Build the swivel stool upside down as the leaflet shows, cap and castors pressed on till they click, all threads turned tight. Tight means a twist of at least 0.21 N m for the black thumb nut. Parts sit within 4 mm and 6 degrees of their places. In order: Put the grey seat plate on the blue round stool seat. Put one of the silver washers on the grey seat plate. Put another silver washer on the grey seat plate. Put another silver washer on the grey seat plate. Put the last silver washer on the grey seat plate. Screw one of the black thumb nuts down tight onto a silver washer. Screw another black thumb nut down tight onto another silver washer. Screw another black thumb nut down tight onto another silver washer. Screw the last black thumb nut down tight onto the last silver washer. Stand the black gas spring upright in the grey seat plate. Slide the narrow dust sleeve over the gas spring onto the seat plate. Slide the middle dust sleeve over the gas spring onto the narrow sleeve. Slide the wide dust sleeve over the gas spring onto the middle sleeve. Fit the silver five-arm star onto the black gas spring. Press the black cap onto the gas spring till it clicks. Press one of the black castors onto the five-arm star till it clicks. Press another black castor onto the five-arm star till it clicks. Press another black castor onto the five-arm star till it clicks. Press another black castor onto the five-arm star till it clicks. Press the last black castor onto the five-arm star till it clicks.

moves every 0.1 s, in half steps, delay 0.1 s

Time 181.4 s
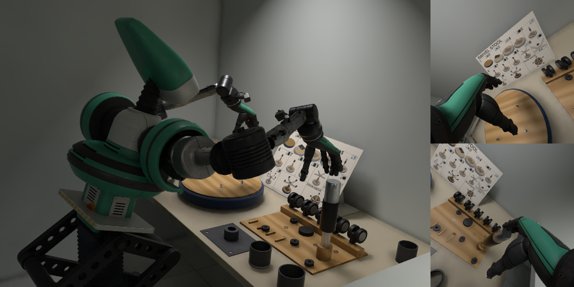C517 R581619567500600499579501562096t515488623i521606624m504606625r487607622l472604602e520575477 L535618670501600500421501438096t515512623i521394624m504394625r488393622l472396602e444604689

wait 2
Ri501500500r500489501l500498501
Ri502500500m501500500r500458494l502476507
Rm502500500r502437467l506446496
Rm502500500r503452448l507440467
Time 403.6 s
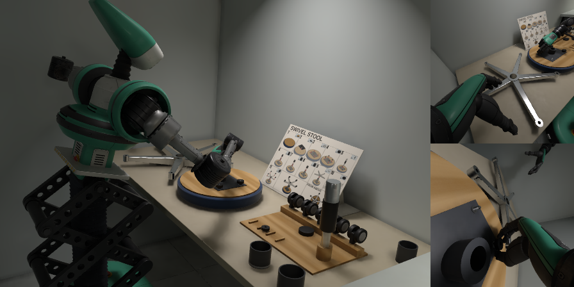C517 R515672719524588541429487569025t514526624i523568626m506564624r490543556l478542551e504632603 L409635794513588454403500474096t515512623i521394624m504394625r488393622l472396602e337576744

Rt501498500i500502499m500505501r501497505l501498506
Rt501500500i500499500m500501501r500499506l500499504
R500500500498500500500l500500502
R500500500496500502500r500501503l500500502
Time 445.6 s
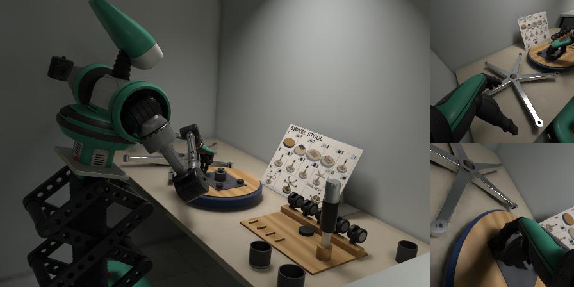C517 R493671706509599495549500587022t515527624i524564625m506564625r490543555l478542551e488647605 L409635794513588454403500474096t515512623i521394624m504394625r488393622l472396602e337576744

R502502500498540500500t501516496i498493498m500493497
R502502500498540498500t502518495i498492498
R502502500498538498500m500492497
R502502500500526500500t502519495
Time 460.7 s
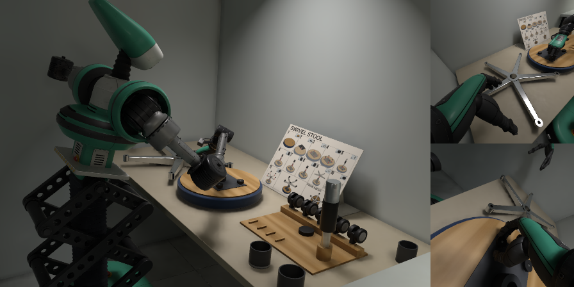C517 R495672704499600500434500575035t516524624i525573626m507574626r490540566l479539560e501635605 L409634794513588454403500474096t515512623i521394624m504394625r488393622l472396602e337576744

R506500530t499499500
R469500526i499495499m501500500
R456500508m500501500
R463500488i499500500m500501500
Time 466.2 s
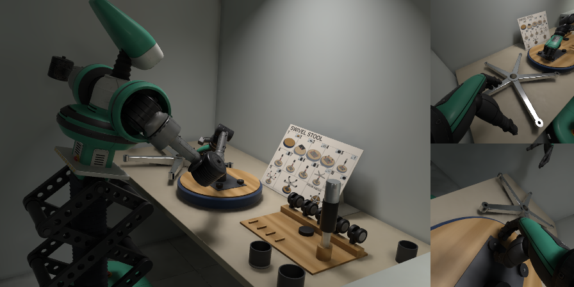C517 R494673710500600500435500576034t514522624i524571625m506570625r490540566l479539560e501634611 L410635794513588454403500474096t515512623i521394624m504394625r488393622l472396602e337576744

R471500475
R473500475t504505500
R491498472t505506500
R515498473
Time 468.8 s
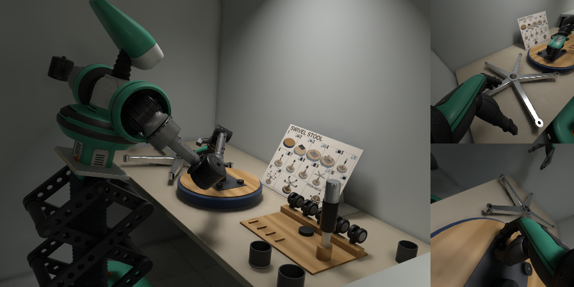C517 R493673706500600500435500576021t515528624i524563625m506564625r490540563l479539557e501635607 L410635794513588454403500474096t515512623i521394624m504394625r488393622l472396602e337576744

Rt502524492i498489496m500488495r500500497l500500498
Rr500500497l500500498
R500498500500514500500t502525491i498488496m499487495l500500498
R500498500500536500500t503526491r500501497l500501498
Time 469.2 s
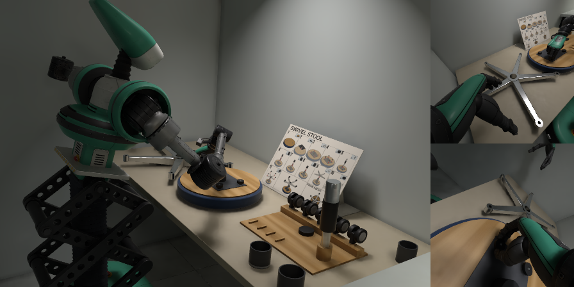C517 R493673706500600500434500576021t515528624i523564625m506564625r490540560l479540554e501635607 L410635794513588454403500474096t515512623i521394624m504394625r488393622l472396602e337576744

R500500500500552500500l500501498
R500500500500558500500
R498500500500560500500t503527490r499501499l500501499
R498500500500558500500t503528490i498487496
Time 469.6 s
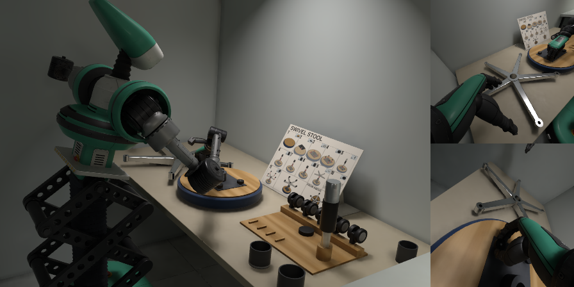C517 R493673706500600500462500593021t515528624i523563625m505564625r490541557l478541552e499638602 L409634794513588454403500474096t515512623i521394624m504394625r488393622l472396602e337576744

R500500500500558500500t504529489m500486494r500502499
R500500500500560500500t505531487i498486495m500484493
R500502500498560500500
R500502500498558500500
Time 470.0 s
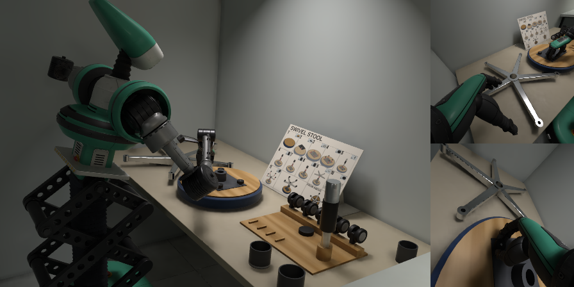C517 R493673706500600501504499600020t513529624i524563625m506564625r490543556l478542551e494642599 L409635794513588454403500474096t515512623i521394624m504394625r488393622l472396602e337576744

R500502500498558498500t508531488
R500502498498560498500
R500502498498560500500t511531488
R502502498498560500500
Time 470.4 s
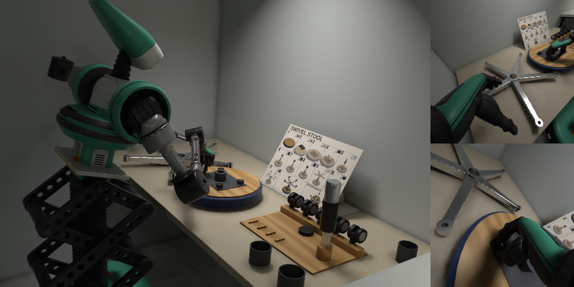C517 R492672706500600500545500589019t510530623i525562625m506565625r490543556l478542551e487647602 L409635794513588454403500474096t515512623i521394624m504394625r488393622l472396602e337576744

R502502500498560498500
R502504498498560498500t513530488i496486495
R500502498500552500500t515530488
R498502500500536500500
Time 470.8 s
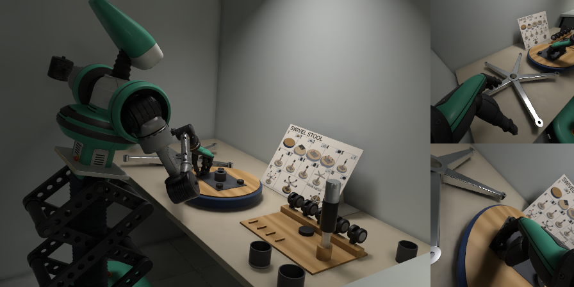C517 R493672706501600500579499562018t508530623i524563625m506564625r490543556l478542551e479651609 L409635794513588454403500474096t515512623i521394624m504394625r488393622l472396602e337576744

R498502500498524500500t517530488i497484494
R498502500498520500500
R498500502500520500500t519530488
R498500502500522500500
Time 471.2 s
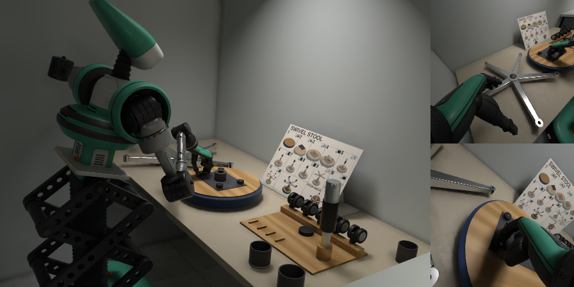C517 R493672706501600500590499544018t507531623i524563625m506564625r490543556l478542551e475652613 L410635794513588454403500474096t515512623i521394624m504394625r488393622l472396602e337576744

R498500502500522500500t521531487
R498500502500520500500
R498500502500520500500
R500500500500500500500t522531487
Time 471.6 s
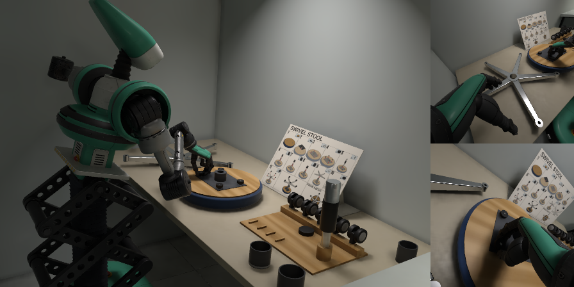C517 R493672706501600500595499531018t507530623i524563625m506564625r490543556l478542551e473652616 L410634794513588454403500474096t515512623i521394624m504394625r488393622l472396602e337576744

hold
hold
hold
Ri496483493
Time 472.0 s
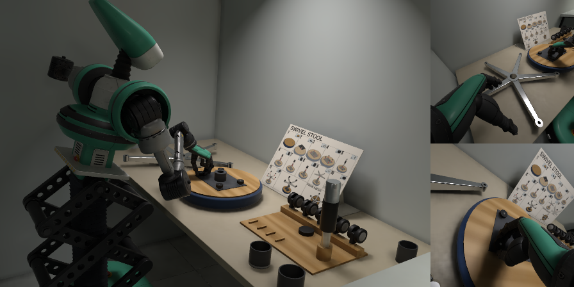C517 R493672706501600500595499532018t509530623i525563625m506563625r490543556l478542551e473652616 L410634794513588454403500474096t515512623i521394624m504394625r488393622l472396602e337576744

R500500500500500500500
hold
hold
hold
Rt519531486i496480493m500490495
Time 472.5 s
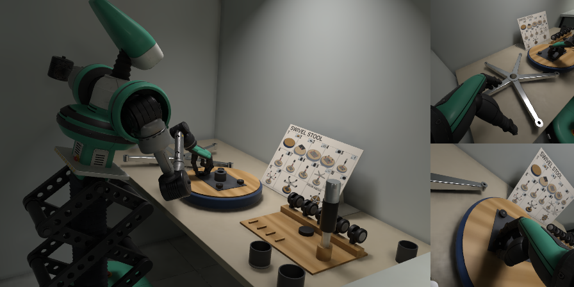C517 R493672705501600500595499532018t511530624i524565625m506560624r490543556l478542551e473652616 L410634794513588454403500474096t515512623i521394624m504394625r488393622l472396602e337576744

Rt515526490i497484494m500492496
Rt507510498i499494499m500497499
R496500506t500499500i501500500m500501500
Rt500499500i500501500
Rt501498500i499502500m500501500
Rt502498500i499502500m500502500
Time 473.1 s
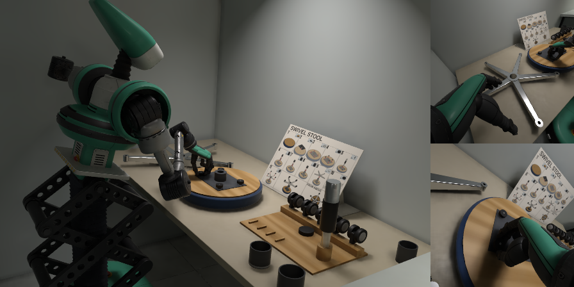C517 R493672705501600500595499531021t509528624i525566625m506562624r490543556l478542551e473652616 L410634794513588454403500474096t515512623i521394624m504394625r488393622l472396602e337576744

R498498504t502495500i500505500m500505500r500499501l500500501
R498498504t504489500i500510499m501513500r500498504l500498504
Rt504485500i500514500m501520500r500499503l500499503
Rt503486500i500515500m501518500r500499506l501498505
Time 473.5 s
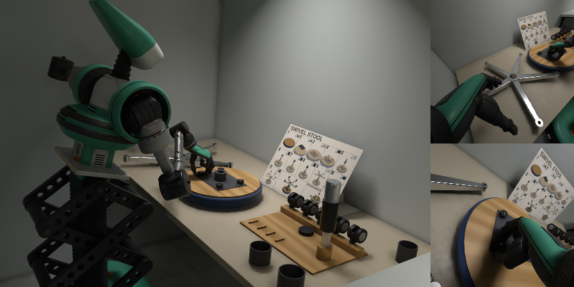C517 R493672706501600500595499531039t513519624i524574625m506572624r490541559l478540553e473652616 L409635795513588454403500474096t515512623i521394624m504394625r488393622l472396602e337576744

Ri500508500m500509500l500500503
Rt500496501m500502501l500500503
Rr500500502l500500502
Rr500500502
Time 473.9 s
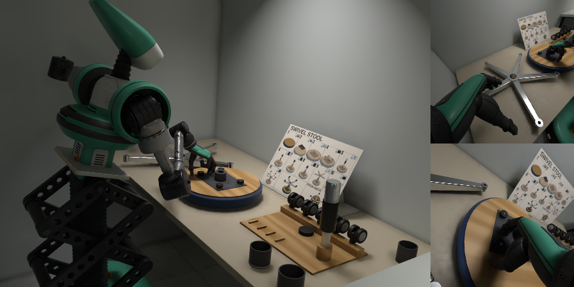C517 R493672706501600500595499531062t515508624i524585625m506585625r490541563l478540557e473652616 L409634794513588454403500474096t515512623i521394624m504394625r488393622l472396602e337576744

hold
Rr500499502l501500501
R500498500t501500500
R500484498
R502466496
R507446486500496500500
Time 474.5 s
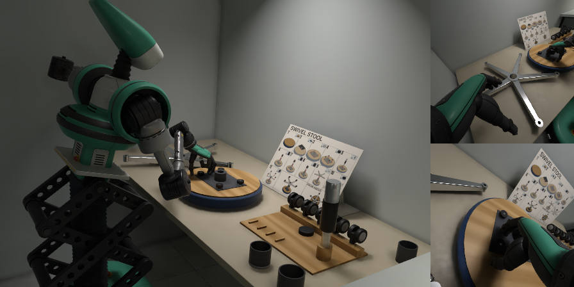C517 R493671706501600500595499531062t515508625i524585625m506585625r491540566l479540559e473652617 L410635794513588454403500474096t515512623i521394624m504394625r488393622l472396602e337576744

R517432471500490500500
R528416453500484500500
R535402438500480500500
R539396432500476500500e559476473
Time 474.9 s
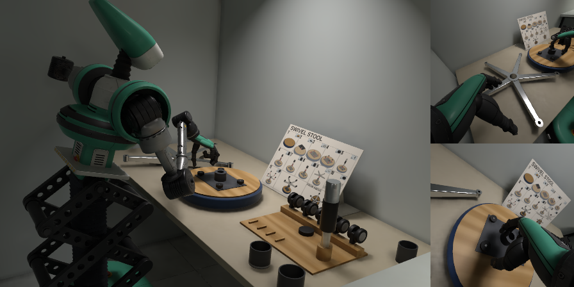C517 R496657700501600501593499537062t515508625i524585625m506585626r491540566l479540559e477651615 L409635795513588453403500474096t515512623i521394624m504394625r488393622l472396602e337576744

R539396432498476500500e590452463
R539398434498478500500e625414444
R537400434498480502500e619400436
R540404430498480502500e589408431
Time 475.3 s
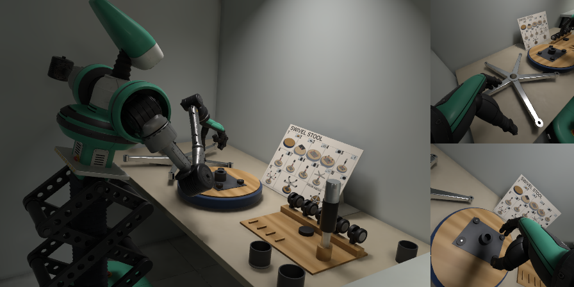C517 R503639688501600501586498551062t515508625i524585625m506585626r491540566l479540559e495641606 L410634794513588453403500474096t515512623i521394624m504394625r488393622l472396602e337576744

R544404426500478502500e568410418
R550410419500476502500e555400393
R558418413500474502500e533392370
R565432409500478502500e505402364
